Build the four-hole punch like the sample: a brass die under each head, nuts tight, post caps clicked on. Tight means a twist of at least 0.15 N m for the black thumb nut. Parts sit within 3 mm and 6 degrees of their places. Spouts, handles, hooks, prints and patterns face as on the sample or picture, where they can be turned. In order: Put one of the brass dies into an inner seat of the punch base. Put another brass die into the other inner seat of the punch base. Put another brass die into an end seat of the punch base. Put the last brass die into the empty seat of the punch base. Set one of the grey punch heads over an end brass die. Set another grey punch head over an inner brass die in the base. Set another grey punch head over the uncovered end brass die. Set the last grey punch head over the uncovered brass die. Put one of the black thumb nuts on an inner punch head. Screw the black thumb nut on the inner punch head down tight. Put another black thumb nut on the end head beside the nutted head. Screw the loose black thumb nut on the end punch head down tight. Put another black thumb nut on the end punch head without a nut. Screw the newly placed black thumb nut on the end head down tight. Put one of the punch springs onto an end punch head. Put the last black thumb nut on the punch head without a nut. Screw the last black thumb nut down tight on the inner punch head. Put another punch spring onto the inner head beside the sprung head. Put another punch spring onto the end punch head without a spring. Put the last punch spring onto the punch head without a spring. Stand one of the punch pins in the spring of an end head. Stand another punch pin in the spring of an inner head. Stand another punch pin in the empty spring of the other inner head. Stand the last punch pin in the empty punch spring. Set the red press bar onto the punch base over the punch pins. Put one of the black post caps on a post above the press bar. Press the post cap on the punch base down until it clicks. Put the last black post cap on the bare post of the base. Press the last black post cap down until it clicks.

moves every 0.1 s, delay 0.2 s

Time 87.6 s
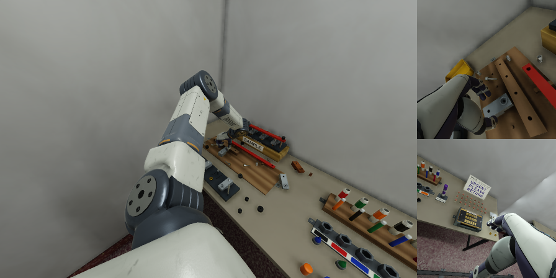C536 R615543141500600500592500539096t515488623i521606624m504606625r487607622l472604602e554559097 L525637417500600500571500430041t515481624i524425626m506426626r490460566l479461560e493534362 E567536

L497516500
L499515500t500494500i500506500m500506500
L500512500
L500508499i500506500m500506500
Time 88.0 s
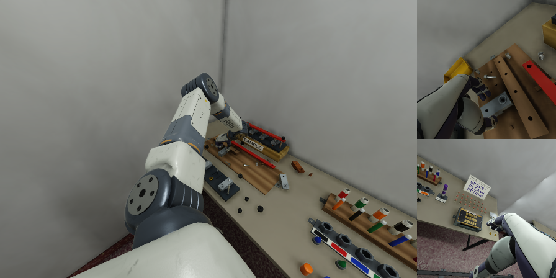C536 R615543141500600500592500539096t515488623i521606624m504606625r487607622l472604602e555559097 L524642417500600500572500431041t515481624i524426626m506426626r490460566l479461560e495537363 E567536

Lt500496500i500506500m500506500
L500501500t500496500i500506500m500506500
Lt500500499i500501500m500502499
Lt501491498i499503499m500504498r500500499l500500499
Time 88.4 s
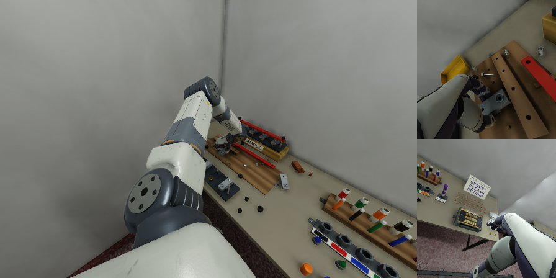C536 R615543141500600500592500539096t515488623i521606624m504606625r487607622l472604602e554559097 L524645416500600500572500431028t515476625i524433626m507433626r490460566l479461560e496538363 E567536

Lt502481495i499507497m499507496r500500497l500500497
Lt502475493i498510497m499510496
Lt502477493r500500497l501500497
L500496500i499511497m500511496r500500497l501499498
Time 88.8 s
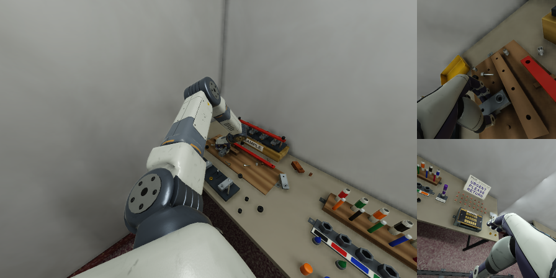C536 R615543141500600500592500539096t515488623i521606624m504606625r487607622l472604602e554559097 L524645417500600500572500431025t515474624i524434625m506435625r490460564l479461558e496538363 E567536

L500488500i499512497l501499498
L499482500500504500500r500500497l500500498
L498480499500511500500
L495482498500517500500r500499497l500500498
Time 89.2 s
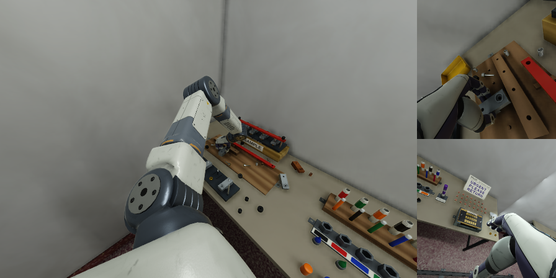C536 R615543141500600500592500539096t515488623i521606624m504606625r487607622l472604602e554559096 L524642417500600500572500430025t515474624i524434625m507434625r490460561l479460555e493536362 E567536

L494485497500519500500
L493489497500519500500r500499498l500499498e475488497
L492491497500520500500e476488496
L492493496500520500500
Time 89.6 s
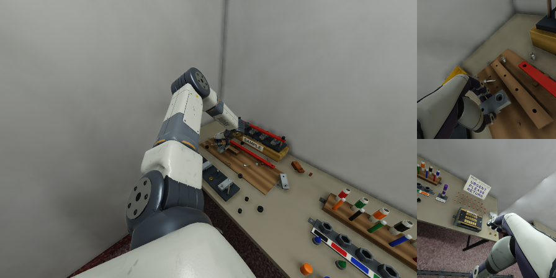C536 R615543141500600500592500539096t515488623i521606624m504606625r487607622l472604602e555559097 L522635416500600500553500415025t515474624i524434626m507434625r490459558l479460553e483530362 E567536

L492494496500520500500r500499499l500499499
L491495496500519500500
L491496496500519500500
L492496496500520500500r499499499e487487493
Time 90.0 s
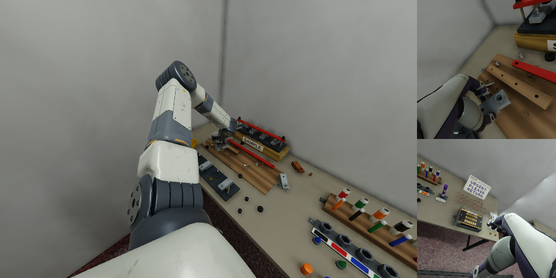C536 R615543141500600500592500539096t515488623i521606624m504606625r487607622l472604602e554559097 L519633414500600500527500404025t515474624i524434626m507434625r490459557l478459551e472526360 E567536

L492496497500520500500e491487493
L492496497500519500500e491488493
L492498497500519500500e491491494
L492498497500519500500e491492494
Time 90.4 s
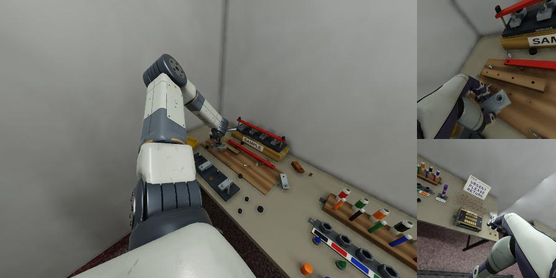C536 R615543141500600500592500539096t515488623i521606624m504606625r487607622l472604602e554559097 L515631413500600500499500400025t515474624i524434626m507434625r490458556l478458551e467521357 E567536

L492498497500520500500e489493494
L493498497500520500500e489495495
L493498497500519500500e488498496
L493498497500519500500e488499496
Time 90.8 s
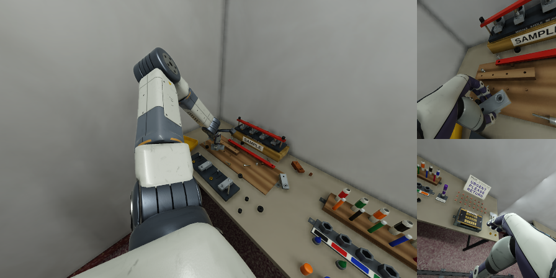C536 R615543141500600500592500539096t515488623i521606624m504606625r487607622l472604602e555558097 L512630412500600500471500404025t515474624i524434626m507434625r490458556l478458551e463519355 E567536

L493498497500519500500e488500496
L492499497500520500500e488501497
L492499497500519499500e489502497
L493499497500519500500e490503498
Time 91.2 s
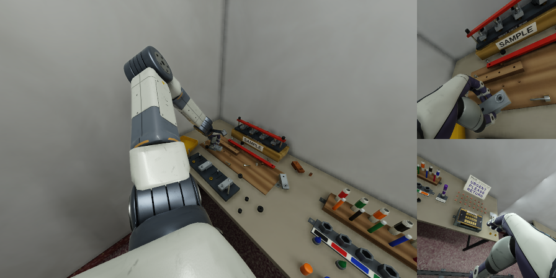C536 R615543141500600500592500539096t515488623i521606624m504606625r487607622l472604602e555558097 L509630410500600500446500416025t515474624i524434626m507434625r490458556l478458551e458518353 E567536

L493499497500520500500e491503498
L493498498500520500500e492504499
L493499497500520500500e493504499
L493499497500519500500e495504500
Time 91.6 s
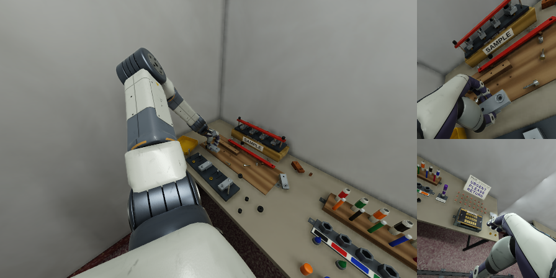C536 R615543141500600500592500539096t515488623i521606624m504606625r487607622l472604602e555559097 L506630409500600500424500435025t515474624i524434626m507434625r490458556l478458551e454520352 E567536

L493499497500519500500
L492500497500519500500
L493499497500520500500
L493499497500520500500
